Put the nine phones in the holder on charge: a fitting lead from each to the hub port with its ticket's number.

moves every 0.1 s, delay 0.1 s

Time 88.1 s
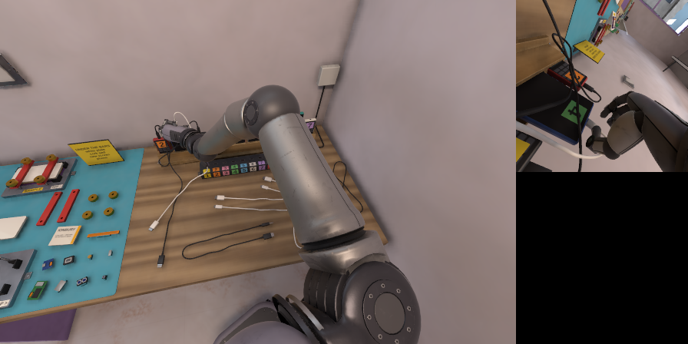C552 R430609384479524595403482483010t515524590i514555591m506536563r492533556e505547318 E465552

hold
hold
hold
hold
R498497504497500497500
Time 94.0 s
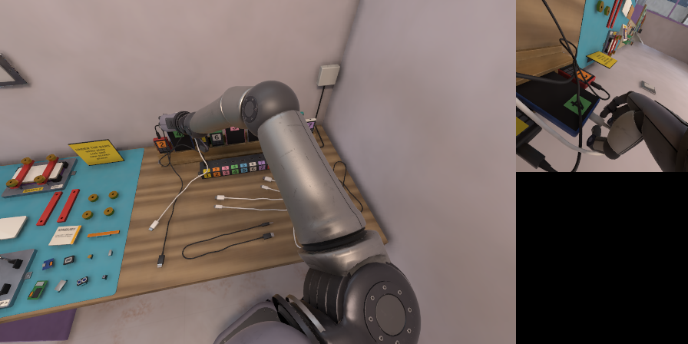C552 R428610392484546588402500482011t515523591i514556592m505536562r492534555e504546318 E465552

R500498498i500499500
R501496493
R502494487i500499500
R504491478
R505489471t500498500i500501500e502473488
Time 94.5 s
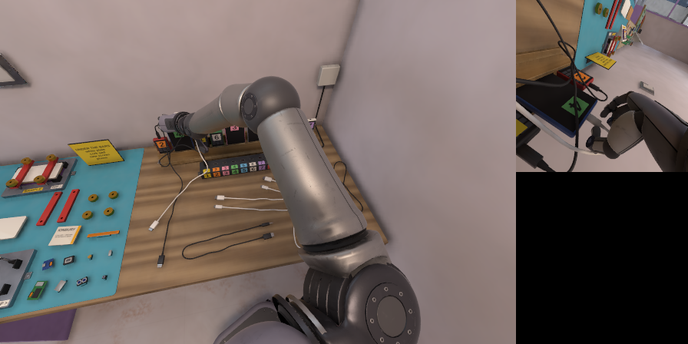C552 R429609389484546588402500482010t514524591i515556592m505536563r492533555e504544317 E465552

R504489465497501501500
R501491461492502502500
R495500458479506505500
R489509456466509507500
R484519456457512509500
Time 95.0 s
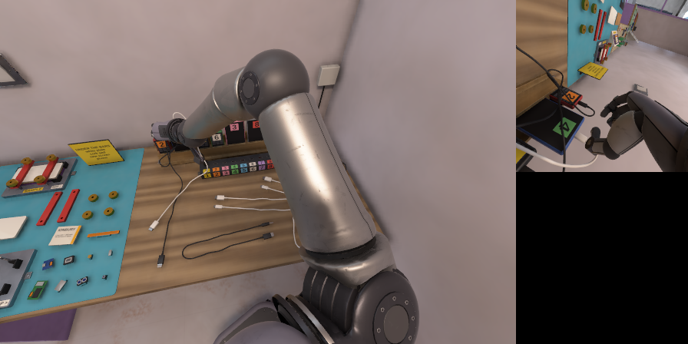C552 R429608372486562577401492489012t514522591i515557592m505536563r492533555e504532311 E465552

R483524457452512510500
R483528456451512510500
R485529455451511510500
R488529453453510509500
R491528450455510508500
